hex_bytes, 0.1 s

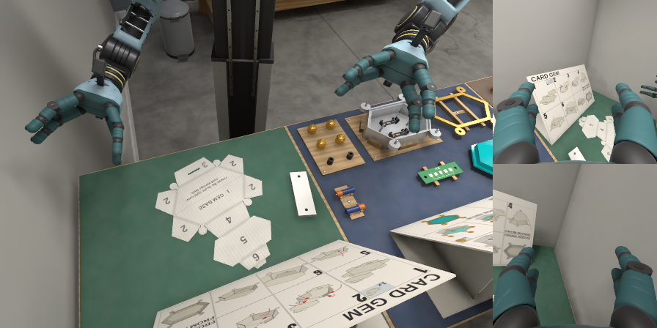R -287 403 318, -11 7 -99, -93 -36 7, 112, tips 19 -66 131, 19 66 131, -19 66 131, -19 -66 131. L 228 327 354, -52 7 -85, -85 -11 52, 112, tips 19 66 131, 19 -66 131, -19 -66 131, -19 66 131. Base. Camera 654, 1 82 57, 100 -2 0

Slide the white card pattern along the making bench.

8008008008008008000008008008008008008008008008008008008008008008008008008000008008008008008008008008008008008008008368267F3
